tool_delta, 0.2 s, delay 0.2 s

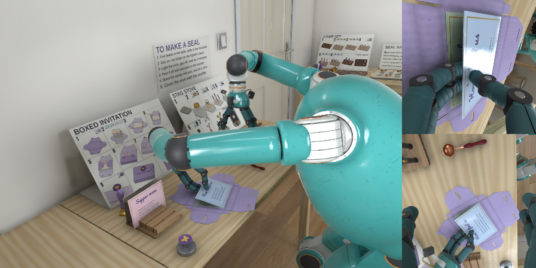R 108 417 1055, -1 100 -1, 69 0 -73, 126, tips 0 -75 146, 12 74 147, -12 74 147. L -32 576 937, 61 77 -21, 73 -64 -23, 0, tips 0 9 145, 12 -7 147, -12 -7 148. Base. Camera 607, -3 37 93, 100 7 0

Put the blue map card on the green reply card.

Rt500500500i500500500m500500500 L500500500500500500509t500506500i500495499m500494499 B500500500
